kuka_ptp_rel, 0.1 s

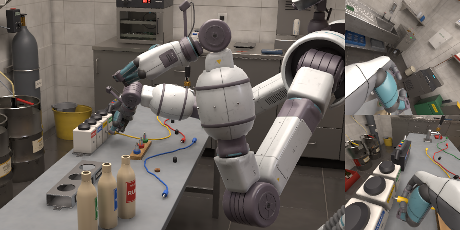R joints 76 1 -33 58 -3 -88 114, 979 -57 838, 37 29 -88, 21 -95 -23, 4, tips 25 40 133, 27 71 135, 9 56 78. L joints 36 48 57 131 44 -108 99, 477 661 1304, 90 -20 -39, -10 -96 27, 20, tips 24 -30 133, 25 -87 135, 9 -54 93. Torso joints 463. Base. Camera -229 1807 1586, 42 -86 -28, -89 -45 1

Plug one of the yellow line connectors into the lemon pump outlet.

R: PTP_REL {A1 0.31, A2 -0.20, A3 0.04, A4 -0.67, A5 -0.01, A6 0.31, A7 -0.02}
R: GRIP(0.0)
L: GRIP(20.0)
